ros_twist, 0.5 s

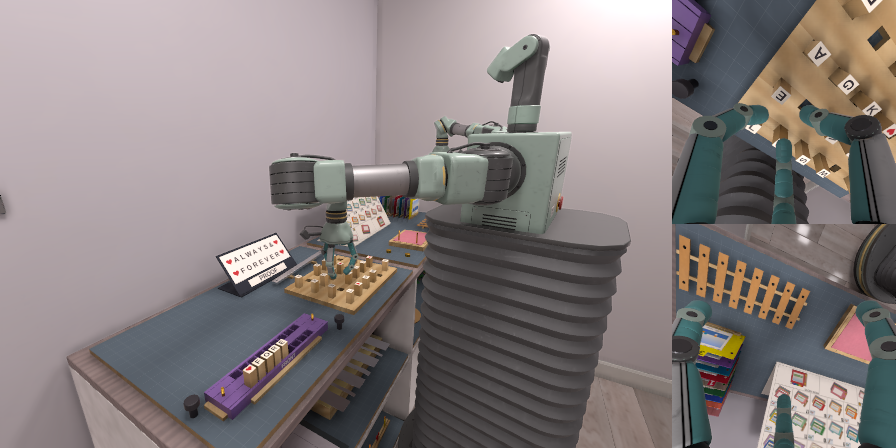R 471 -643 279, 0 0 -100, 0 100 0, 142, tips 0 -82 147, 71 41 147, -71 41 147. L 405 242 109, -1 2 -100, 98 -19 -1, 36, tips 0 26 147, 23 -13 147, -23 -13 147. Base. Camera -131 872 492, 62 -73 -28, -77 -64 -2

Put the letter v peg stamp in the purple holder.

right_twist: {linear: {x: 0.000, y: -0.001, z: 0.000}, angular: {x: 0.00, y: 0.00, z: 0.00}}
right_gripper: {position: 0.142}
right_thumb: {thumb_x: 0.000, thumb_y: 0.000, thumb_z: 0.000}
right_index: {index_x: 0.000, index_y: 0.000, index_z: 0.000}
right_middle: {middle_x: 0.000, middle_y: 0.000, middle_z: 0.000}
left_twist: {linear: {x: 0.027, y: -0.098, z: -0.049}, angular: {x: 0.00, y: -0.01, z: 0.43}}
left_gripper: {position: 0.037}
left_thumb: {thumb_x: 0.000, thumb_y: 0.000, thumb_z: 0.000}
left_index: {index_x: 0.000, index_y: 0.000, index_z: 0.000}
left_middle: {middle_x: 0.000, middle_y: 0.000, middle_z: 0.000}
cmd_vel: {linear: {x: 0.000, y: 0.000}, angular: {z: 0.000}}
